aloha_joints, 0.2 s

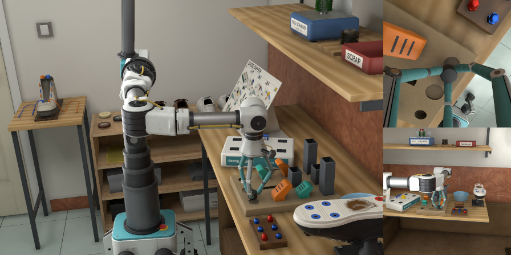R joints 74 91 -70 90 -90 89 -7, 432 -569 57, -1 0 -100, -100 -9 1, 24, tips 0 -15 197, 17 10 199, -17 12 199. Torso joints 273. Base. Camera 203 -1986 888, 2 92 -38, 100 -5 -5
[1.290, 1.590, -1.215, 1.563, -1.569, 1.546, -0.116, 0.14, 0.000, -0.015, 0.197, 0.017, 0.010, 0.199, -0.017, 0.012, 0.199, 0.273, 0.000, 0.000, 0.000]

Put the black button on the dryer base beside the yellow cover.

[1.322, 1.524, -1.165, 1.650, -1.586, 1.654, 0.032, 0.33, 0.000, 0.024, 0.178, -0.036, -0.021, 0.165, 0.035, -0.021, 0.165, 0.273, 0.000, 0.000, 0.000]
